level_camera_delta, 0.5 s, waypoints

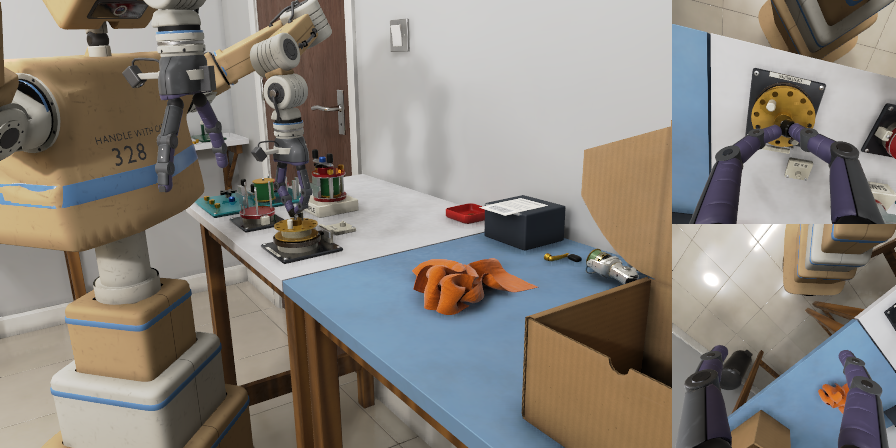R -197 154 802, 0 100 0, 31 0 95, 126, tips 0 -74 146, 0 74 147. L -103 323 1204, 0 100 1, -67 -1 74, 7, tips 0 14 145, 0 -10 144. Base. Camera 1236, -2 29 96, 100 5 0

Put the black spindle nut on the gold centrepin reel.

R500499501500500500500 L500506500499599500493t500496499i500503500 B500500500
